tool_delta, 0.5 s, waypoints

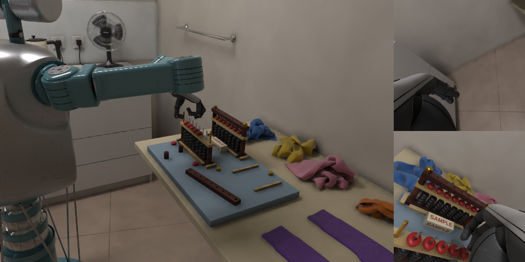R -11 428 1072, 0 100 0, 100 0 6, 22, tips 16 21 107, 17 72 107, 6 44 74. L -641 561 1307, -8 99 -11, -60 -14 -79, 96, tips 15 12 123, 21 -106 124, 4 -106 125. Base. Camera 1385, 2 40 92, 100 -4 0

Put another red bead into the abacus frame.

R537462504500500551501t500500500i500501500m500500500 L500500500
